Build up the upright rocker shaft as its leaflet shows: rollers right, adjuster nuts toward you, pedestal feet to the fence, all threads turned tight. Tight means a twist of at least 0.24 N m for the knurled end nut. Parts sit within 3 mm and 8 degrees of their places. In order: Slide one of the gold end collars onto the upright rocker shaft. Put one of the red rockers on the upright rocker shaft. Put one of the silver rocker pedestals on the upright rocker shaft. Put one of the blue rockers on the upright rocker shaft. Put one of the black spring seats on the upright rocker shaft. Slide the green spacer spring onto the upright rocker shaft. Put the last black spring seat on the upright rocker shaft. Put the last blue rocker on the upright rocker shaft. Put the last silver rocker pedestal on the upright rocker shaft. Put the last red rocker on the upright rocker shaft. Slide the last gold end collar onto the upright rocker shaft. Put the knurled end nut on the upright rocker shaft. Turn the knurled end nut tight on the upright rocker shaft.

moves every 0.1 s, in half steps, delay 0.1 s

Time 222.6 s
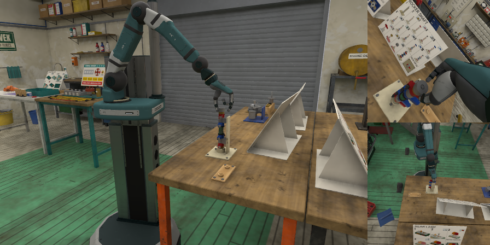C515 R548561535500600500598500478024t511517624i515569625m507544574e454452552

R508500525500496500500
R514500520500496498500t507509500i500501500
R519500513t506511499
R499500512500498500500t505512499
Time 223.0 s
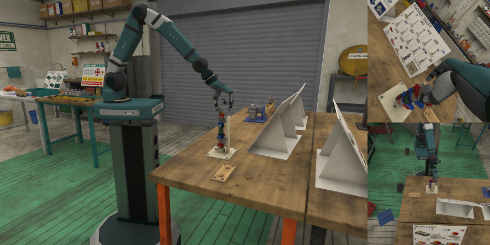C515 R549562540500600500598500481027t515515625i515572625m507543574e454452554

R453500515t501512498
R437498511t499509499
R465498500t497499500
R500500485500502500500t497495501
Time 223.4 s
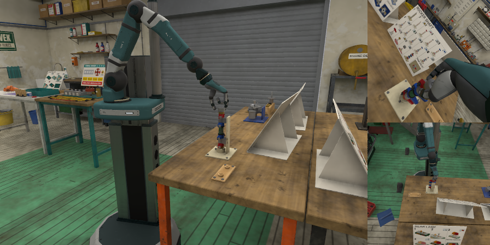C515 R542561542500600500598500482018t518528624i515578626m507543574e449449555

R508502477500504500500t497494500i500493499
R498500475500506500500t498496500i499494499
R490500475500506500500
R484500475500506502500i499492499
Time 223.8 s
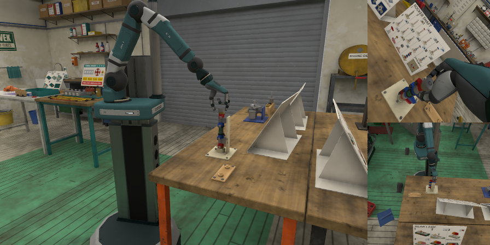C515 R543561539500600500598500480023t515522624i516577626m507543574e450450554

R477500478500506502500i499490499
R487500484i500488499
R514500487500502500500i501487499
R528500488i502487499
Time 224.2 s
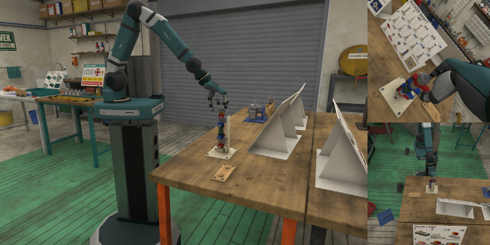C515 R541561535500600500597500477023t515522624i514576626m507543574e449449553

Ri502491499
R504500499i500501500
Ri500506500
R500500500
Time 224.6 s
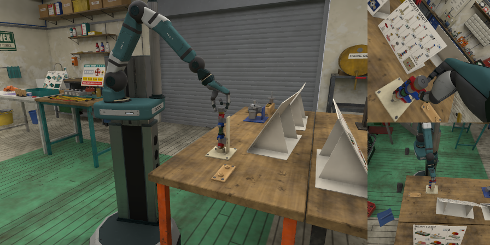C515 R544561534500600500597500477018t515522624i515566625m507543574e451450553

R501500502497492505500t500498500i500506500
R504500509488476516500
R508500518482460524500
R511502523478448530500
